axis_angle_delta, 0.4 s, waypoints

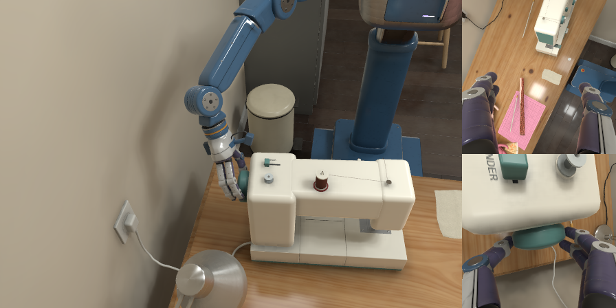R 728 -404 239, 32 37 -87, 94 -3 34, 74, tips 0 -48 146, 12 47 147, -12 41 147. L 566 209 552, 31 -30 -90, -91 -38 -19, 126, tips 0 75 145, 12 -74 147, -12 -74 147. Camera 1339 -217 1099, -62 -20 -76, -21 97 -9

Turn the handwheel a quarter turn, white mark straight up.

right position: 0.1 0.0 0.0; rotation: 0.07 -0.97 0.24 0.6; gripper: 4.7; thumb: 0.0 2.8 -0.5; index: 0.0 -2.7 -0.4; middle: 0.0 -2.3 -0.4
left position: 0.0 0.0 0.0; rotation: -0.11 -0.75 0.66 0.1
